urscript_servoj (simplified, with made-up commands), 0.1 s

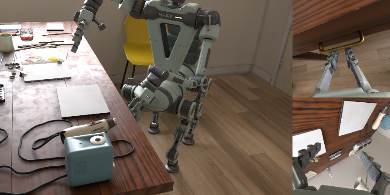R joints 128 49 -121 105 -105 54 -59, 690 -214 900, 72 5 -70, 58 52 63, 116. L joints 36 6 -19 85 27 -78 154, 724 57 648, 54 -36 -76, -70 -70 -16, 22. Torso joints 204. Camera 1718 560 1336, -82 -34 -46, -42 91 7
right: servoj([2.2373, 0.8520, -2.1205, 1.8395, -1.8403, 0.9346, -1.0260])
right: rq_move(0)
left: servoj([0.6324, 0.1120, -0.3263, 1.4917, 0.4697, -1.3625, 2.6801])
left: rq_move(208)
set_torso([0.204])

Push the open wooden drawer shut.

right: servoj([2.2367, 0.8536, -2.1207, 1.8398, -1.8407, 0.9332, -1.0269])
left: servoj([0.6722, 0.0769, -0.3395, 1.4230, 0.4566, -1.3186, 2.6690])
